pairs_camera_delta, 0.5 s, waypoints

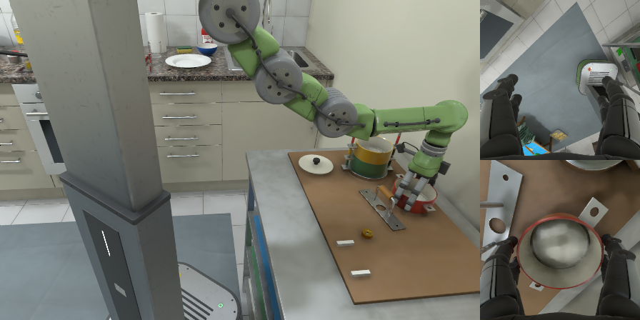R 514 101 934, -3 83 56, 76 -34 56, 126, tips 19 -74 146, 18 73 147, -18 74 147, -18 -74 146. L -462 -338 1261, -3 83 56, 83 33 -44, 126, tips 18 74 147, 18 -74 147, -18 -74 147, -18 74 147. Base. Camera 629, 3 -83 -56

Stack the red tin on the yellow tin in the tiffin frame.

R: position x=+1 y=+0 z=-1 rotation rx=+0.0 ry=+0.1 rz=-0.1 grip=-21 thumb thumb_x=+0 thumb_y=+14 thumb_z=+0 index index_x=+0 index_y=-13 index_z=-1 middle middle_x=+0 middle_y=-15 middle_z=-1 ring ring_x=+0 ring_y=+14 ring_z=+0 | L: position x=+0 y=+0 z=+0 | base forward=+0 left=+0 turn_left=+0.0
